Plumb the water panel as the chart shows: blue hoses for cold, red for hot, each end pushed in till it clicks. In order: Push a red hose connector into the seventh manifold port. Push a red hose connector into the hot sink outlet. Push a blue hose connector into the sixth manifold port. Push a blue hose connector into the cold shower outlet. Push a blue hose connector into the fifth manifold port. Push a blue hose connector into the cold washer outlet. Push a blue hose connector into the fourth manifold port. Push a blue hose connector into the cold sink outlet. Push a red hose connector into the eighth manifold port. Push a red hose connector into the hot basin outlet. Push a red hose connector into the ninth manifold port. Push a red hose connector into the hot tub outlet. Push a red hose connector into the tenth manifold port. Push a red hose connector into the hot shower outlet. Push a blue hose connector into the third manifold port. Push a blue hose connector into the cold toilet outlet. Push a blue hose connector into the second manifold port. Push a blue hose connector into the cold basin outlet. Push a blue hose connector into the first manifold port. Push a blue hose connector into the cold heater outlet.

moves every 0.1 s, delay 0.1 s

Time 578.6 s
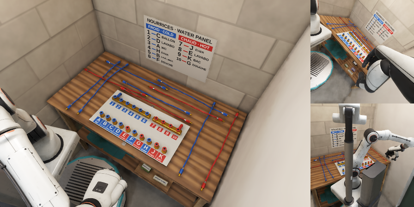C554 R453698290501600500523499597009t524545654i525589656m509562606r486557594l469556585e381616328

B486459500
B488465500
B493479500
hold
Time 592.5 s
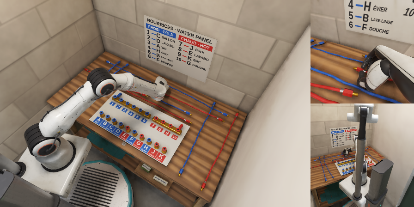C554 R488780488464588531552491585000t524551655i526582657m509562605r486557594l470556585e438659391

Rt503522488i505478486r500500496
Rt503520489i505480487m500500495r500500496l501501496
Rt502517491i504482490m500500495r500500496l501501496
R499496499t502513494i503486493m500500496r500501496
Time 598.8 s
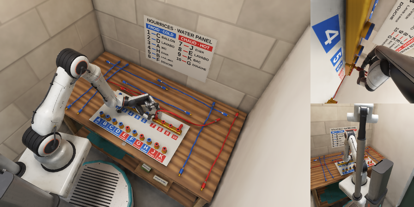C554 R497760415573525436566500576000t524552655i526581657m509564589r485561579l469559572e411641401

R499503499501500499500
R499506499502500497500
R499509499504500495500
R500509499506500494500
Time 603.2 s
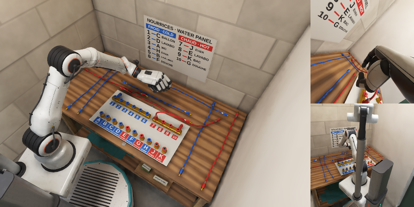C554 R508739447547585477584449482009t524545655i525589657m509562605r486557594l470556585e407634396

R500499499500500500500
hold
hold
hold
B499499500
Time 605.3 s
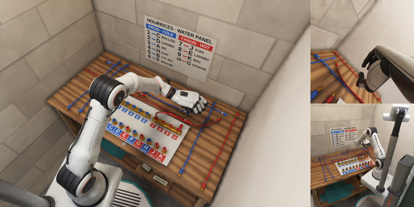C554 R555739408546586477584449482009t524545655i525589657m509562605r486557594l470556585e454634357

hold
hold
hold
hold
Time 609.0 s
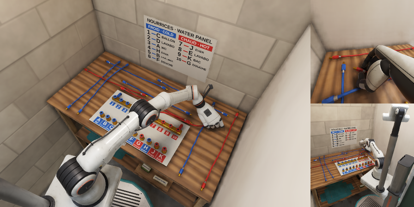C554 R594780419543588521545500411009t524545655i525589657m509562605r486557594l470556585e482681367

R499498499
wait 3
Rt500505500i501494500
R500498499
Ri501494499
R499498499500499501500t500503500i500494499
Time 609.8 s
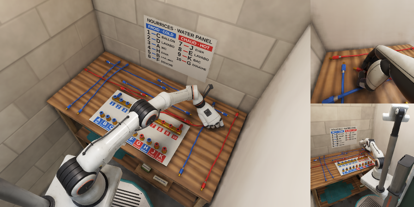C554 R594780419543588521545500411002t524549655i526583657m509562605r486557594l470556585e482681367

Ri500495500
Rt501506496i501492496m500500498r500500498l500500498
Rt502515491i503485490m500500495r500500496l500500496
Rt503523487i505479485r500500496l501500496
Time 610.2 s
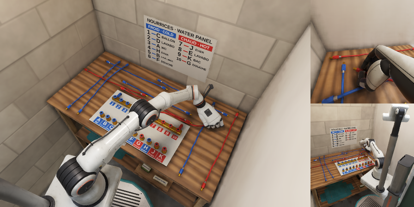C554 R594780419541588522546500411002t525548655i526581657m509562604r486557593l470556583e482681366

Ri505479487m500500495r500500496l501501496
Rt502524488i504479488m500500496r500500496l501501496
Rm500500496r500501496
R499497499i505478487m500500496r500501496l500501497
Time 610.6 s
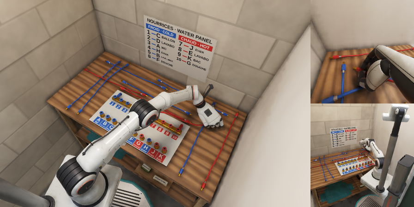C554 R594780419541588522546500411000t525550655i526581657m509562597r486557587l470557578e482681366

R499494499i504477485m500500496r500501496l500501497
R498489501500499500500m500500496r500501496l500501497
R495481504498497500500m500500496r500501497l500501497
R491471509495492501500
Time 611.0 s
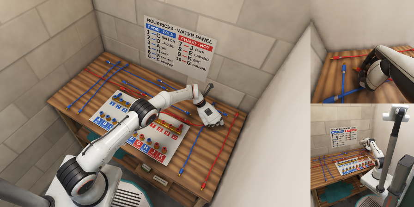C554 R593777420541588522547500412000t524550655i525581658m510562592r486558582l469558574e482679366

R486462514491486503500m500502498r499502498l500501498
R481456520487480503500
R477453525484476503500
R474453528482474502500
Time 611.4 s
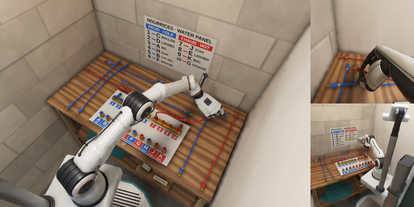C554 R586761427534593517567489427001t524550655i525581658m510564589r486560580l469559572e477667366

R473452529482472500500
R473454529482472498500
R474457529482472496500
R476460529482472494500
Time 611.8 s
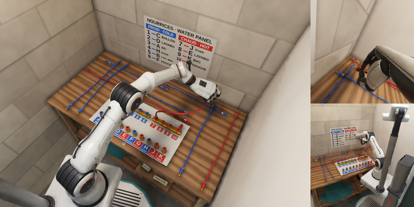C554 R575741439531595503590472467001t524550655i525581658m510564589r486560580l469559572e467653366

R478463527484472492500
R479465527485472491500
R480468525486472490500
R481472523488472489500
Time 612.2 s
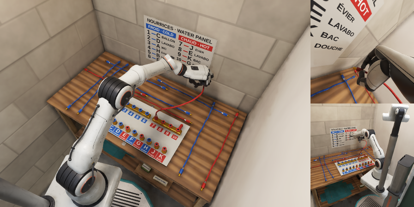C554 R566725451544590494589458516001t524550655i526581658m510564589r486560580l469559572e458643363

R482476517490473488500
R482481513492475489500
R482485508494477490500
R482489503495479491500
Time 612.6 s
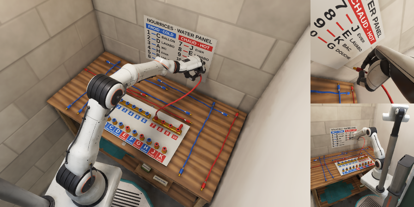C554 R559714459561580500566449555001t524550655i526581658m510564589r486560580l469559572e453633357

R482492499496481492500
R482494496496482493500
R482496492497483493500
R481497489497484494500
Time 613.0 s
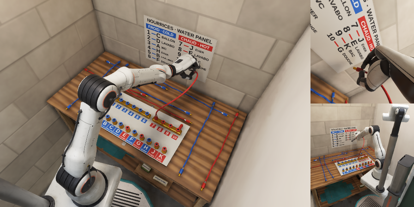C554 R551710459569571513540447575001t524550655i526581658m510564589r486560580l469559572e449626349

R478499486497484494500
R475500482497484493500
R472502478497482492500
R468503474497481491500
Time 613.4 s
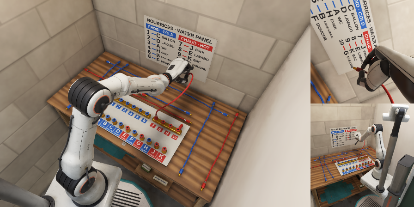C554 R541709453573563527513448585001t524550655i526581658m510564589r486560580l469559572e446620341

R465505468497480490500
R461508463497478490500
R459510458497476489500
R459512455497475489500
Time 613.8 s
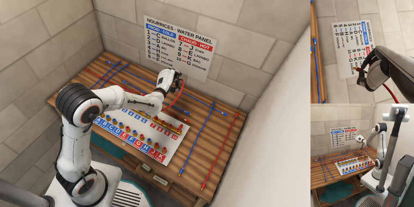C554 R525711440572551548477453585001t524550655i525581658m510564589r486560580l469559572e442615329

R460514454497474491500
R463516454496474493500
R468518453495473494500
R470520451494471494500
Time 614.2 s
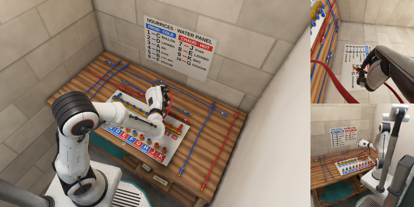C554 R507716421557542571439464570001t524550655i525581658m510564589r486560580l469559572e442613320

R474522450493471494500
R479525451492473493500
R484528451492478491500
R488531450492484490500
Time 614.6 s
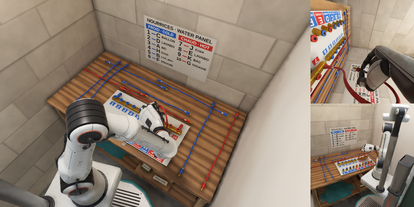C554 R495726400530543585411480541001t524550655i525581658m510564589r486560580l469559572e451615315

R493534452492491490500
R498536455493496489500
R503536462493499490500
R506534472494500492500
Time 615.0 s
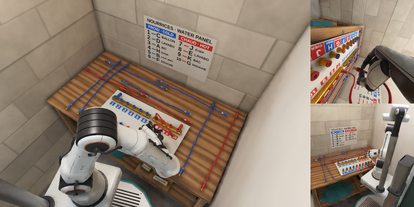C554 R492741380527544586405499530001t524550655i525581658m510564589r486560580l469559572e458617311

R507528483495501494500
R506520493496501497500
R504513499496501499500
R502507501
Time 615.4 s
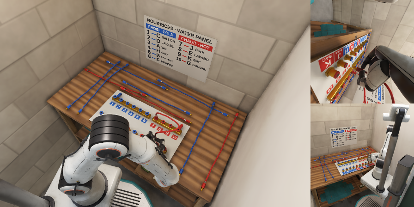C554 R495752374530545584405508530001t524550655i525581658m510564589r486560580l469559572e465621308

R500502501
hold
hold
hold
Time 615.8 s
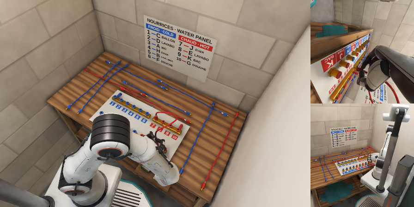C554 R496753374531547583405509530001t524550655i525581658m510564589r486560580l469559572e466622309

hold
R500500500
hold
R500500501
hold
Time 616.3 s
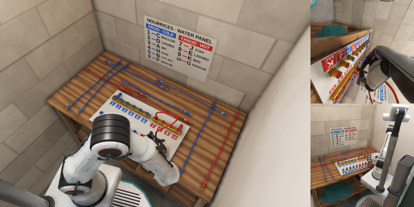C554 R496753374531547583405509530001t524550655i525581658m510564589r486560580l469559572e466622309

hold
R500502498501500501500
R501506497501500503500
R502509497501500503500
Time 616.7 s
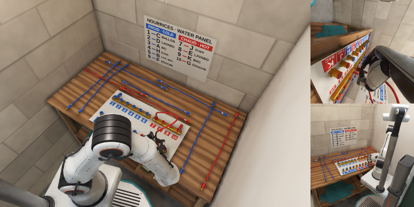C554 R496754374530547583405507530001t524550655i525581658m510564589r486560580l469559572e467622309

R501511497501500503500
R500511498501500502500
R500509500
R500506500
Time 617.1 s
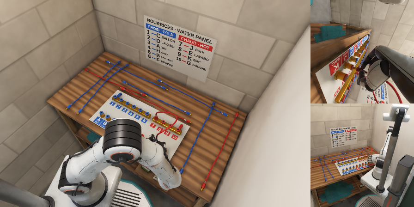C554 R497759373528546584405503530001t524550655i525581658m510564589r486560580l469559572e473627308

R499503500
R499502500
hold
hold
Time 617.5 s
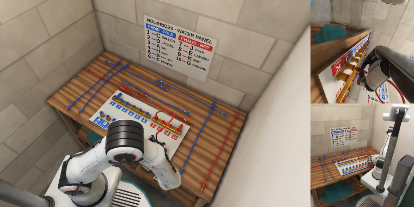C554 R497760373528546584405503530001t524551655i525581658m510564589r486560580l469559572e475628308

hold
hold
hold
R500503500500500502500
R500506500501500503500
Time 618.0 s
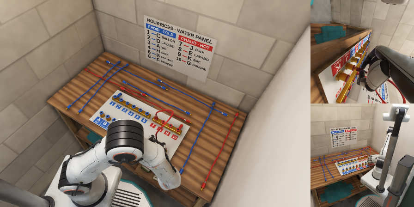C554 R497760373528547584405503530001t524551655i525581658m510564589r486560580l469559572e475628308

R501509500502500506500
R500510501503501508500
R500512501502501507500
R499512501501500505500
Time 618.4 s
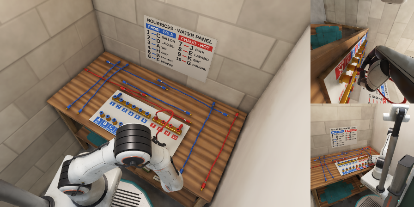C554 R497763373524546585405493531000t521552654i525582658m510564589r486560580l469559572e480632308

R499509501
R499507501499500500500
R498502501498500495500
R497497501497500492500
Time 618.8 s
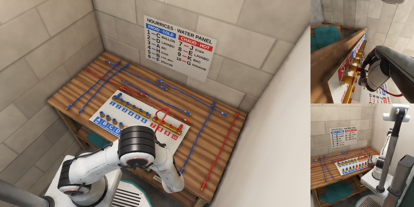C554 R497764373523547585405492530000t520552653i525582658m510564589r486560580l469559572e483635308

R497497500498500494500
R498497500
hold
hold
Rt504516492i504482489r500501499
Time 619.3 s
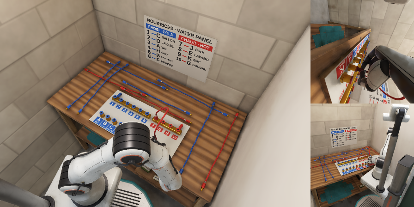C554 R497763373527547584405499531000t522551654i525581658m510564589r486560580l469559572e479631309

R498499499t501506498i501494497r500501500
R498500499t499500500i499500500r500499500
R498501498t499499500i498501500r500499500
R498498497t500498500i499503500
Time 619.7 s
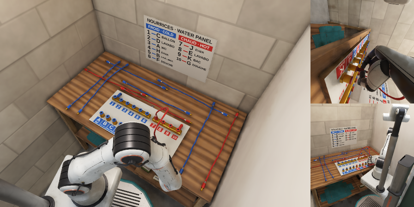C554 R497763373527546584405499530001t521551654i525582658m510564589r486560580l469559572e479631308

R498495495t501497500i500503500
R498492491498500500500t500494499i499507499m500499502r500500502l500499502
R499490487496500501500t501495500m500499508r500499505l500499504
R505488483490501503500t502498500i500503499m500497510l502496506
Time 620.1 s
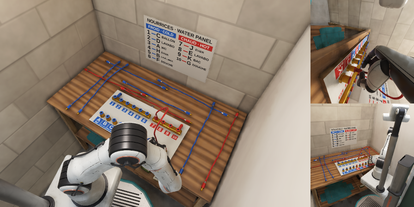C554 R496761370526548583405499531008t522546654i525588658m510563591r486559581l468559573e477629307

R512489481484502505500i500500499m499499510r500498509l501498507
R521491479478503507500m499500507l501499504
R528494479473503508500m500500503r500499506l500500502
R535496480470504509500m500500503r500500503l500500502
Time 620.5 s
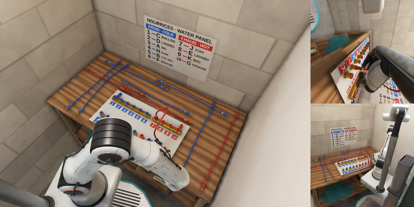C554 R503758360524570567406500534009t524545654i525589657m509562603r486557590l469556580e467622306

R538498483470504509500r500500503l500500502
R538500486472504509500l501500502
R537502488473504509500l501500502
R535504491473505509500l501500502
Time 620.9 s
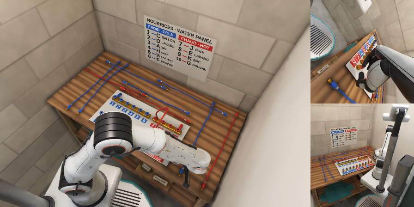C554 R518759351515594531407503538009t524545654i525589657m509561605r486557594l470556583e467623311

R531506494474505509500
R527507497476504508500
R524509500477504508500
R519511503478504508500
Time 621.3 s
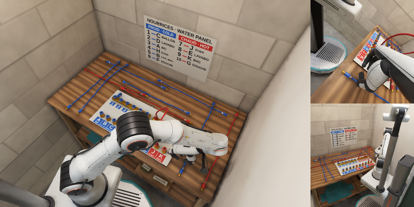C554 R531762346502600494409504542009t524545654i525589657m509561605r486557594l470556584e480633319

R514513506479504508500
R509514506480503507500
R504515505483503506500
R500515502488502504500
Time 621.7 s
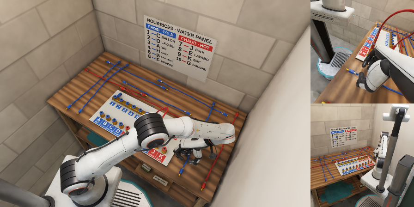C554 R536767347489593464411507545009t524545654i525589657m509561605r486557594l470556584e492650329

R497514499492501502500
R496509497
R497505496499500500500
R498502498
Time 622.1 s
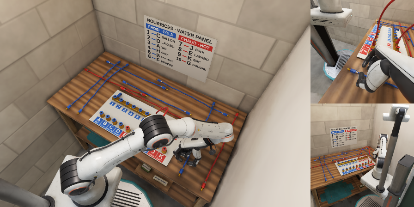C554 R535772346485588455412508546009t524545654i525589657m509561605r486557594l470556584e495659332

hold
hold
hold
R498501497
R496504494500501500500
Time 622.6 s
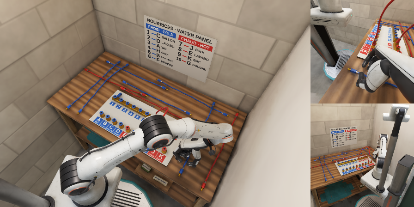C554 R535772345485588455412508546009t524545654i525589657m509561605r486557594l470556584e495659332

R494508490499502500500
R493511487499502500500
R494512488
R494511491500501500500
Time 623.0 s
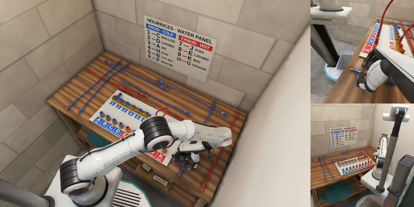C554 R533776341484587454413509548009t524545654i525589657m509561605r486557594l470556584e496659331

R496508495
R497505497
hold
R499500499
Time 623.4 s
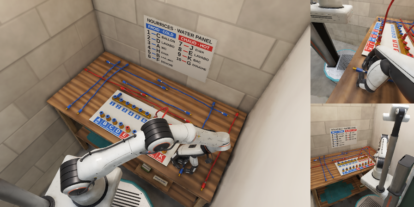C554 R532780339483587454413509549009t524545654i525589657m509561605r486557594l470556584e497660330

hold
hold
R499499500500499500500t500502501i500497500
R500498500t501504501i501495500
Rt501504500i501495500
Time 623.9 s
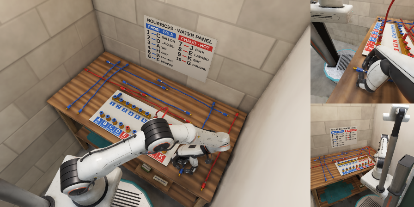C554 R532780339483587454413509548008t524545654i525589657m509561605r486557594l470556584e497660330

Rt500504500i500494500
R499500499i500494500
Rt500503500i501494500
Rt500499499i500499499
